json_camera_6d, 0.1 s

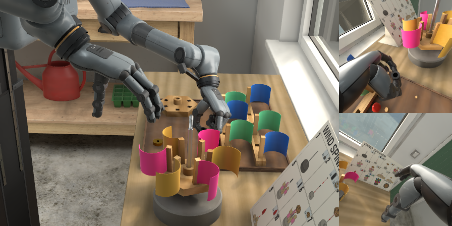R -78 -6 938, 19 90 40, 94 -4 -35, 96, tips 17 -13 122, 29 106 123, 6 107 125, -18 107 121. L 94 62 1439, -36 92 18, -72 -39 57, 7, tips 17 -29 107, 25 -60 109, 6 -44 64, -13 -42 57. Base. Camera 812, 2 -88 -47
{"right": {"position": [-0.078, -0.006, 0.938], "rotation": [0.299, -0.438, 0.848, 0.935, -0.042, -0.351], "gripper": 0.096, "thumb": [0.017, -0.013, 0.122], "index": [0.029, 0.106, 0.123], "middle": [0.006, 0.107, 0.125], "ring": [-0.018, 0.107, 0.121]}, "left": {"position": [0.094, 0.062, 1.439], "rotation": [-0.592, -0.073, -0.803, -0.723, -0.393, 0.569], "gripper": 0.007, "thumb": [0.017, -0.029, 0.107], "index": [0.025, -0.060, 0.109], "middle": [0.006, -0.044, 0.064], "ring": [-0.013, -0.042, 0.057]}, "base": [0.000, 0.000, 0.000]}

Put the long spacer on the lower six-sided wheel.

{"right": {"position": [-0.078, -0.006, 0.938], "rotation": [0.299, -0.438, 0.848, 0.935, -0.042, -0.351], "gripper": 0.096, "thumb": [0.017, -0.013, 0.122], "index": [0.029, 0.106, 0.124], "middle": [0.006, 0.107, 0.125], "ring": [-0.018, 0.107, 0.121]}, "left": {"position": [0.078, 0.039, 1.400], "rotation": [-0.577, -0.067, -0.814, -0.738, -0.386, 0.554], "gripper": 0.000, "thumb": [0.018, -0.034, 0.105], "index": [0.025, -0.053, 0.105], "middle": [0.006, -0.045, 0.063], "ring": [-0.013, -0.043, 0.056]}, "base": [0.000, 0.000, 0.000]}
